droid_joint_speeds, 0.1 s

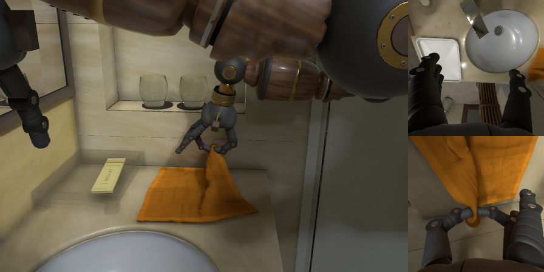R joints 10 17 89 11 -87 -1, 547 -377 80, 20 -11 -97, 98 2 20, 1, tips 0 -12 129, 23 84 143, 0 7 131, -23 78 145. L joints 54 0 62 0 -115 90, 700 237 313, 0 0 -100, 0 -100 0, 126, tips 0 76 145, 23 -74 147, 0 -74 147, -23 -74 147. Torso joints 905. Camera 484 522 445, 8 -94 -33, -100 -9 0

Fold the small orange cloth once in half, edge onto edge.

[0.08, -0.02, -0.09, -0.02, 0.01, -0.02, 1.00, 0.000, 0.000, 0.000, 0.000, 0.019, -0.007, 0.000, 0.000, 0.000, 0.000, 0.000, 0.000, 0.01, 0.00, -0.02, 0.00, 0.01, 0.00, 0.00, 0.000, 0.000, 0.000, 0.000, 0.000, 0.000, 0.000, 0.000, 0.000, 0.000, 0.000, 0.000, 0.000]
